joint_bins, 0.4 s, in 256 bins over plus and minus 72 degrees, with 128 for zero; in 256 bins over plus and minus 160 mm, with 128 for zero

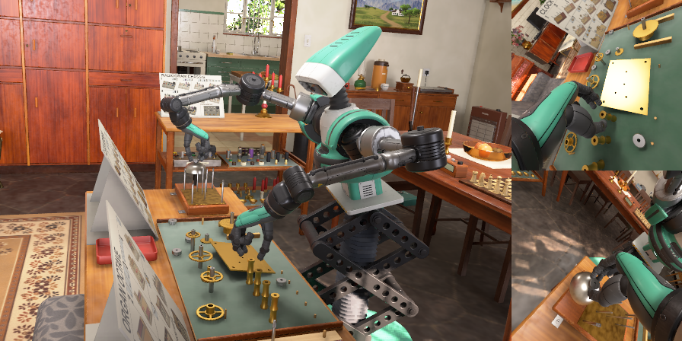R joints 125 15 -122 57 128 -116 -168, 560 -165 133, 0 0 -100, -92 -39 1, 21, tips 15 28 125, 24 63 126, 7 65 125, -10 40 66, -21 39 60. L joints 65 109 -62 97 134 -53 -60, 433 517 89, 1 0 -100, -82 58 0, 31, tips 15 -24 124, 23 -70 125, 6 -70 125, -10 -40 66, -21 -39 60. Torso joints 132. Base. Camera 594 1579 595, -14 -95 -27, -99 12 8

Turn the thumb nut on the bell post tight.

128 128 125 125 135 129 135 10 129 134 126 128 126 128 128 126 127 128 128 126 128 128 127 128 128 128 128 128 128 128 83 128 128 128 128 128 128 128 128 128 128 128 128 128 128 128 128 128 128 128
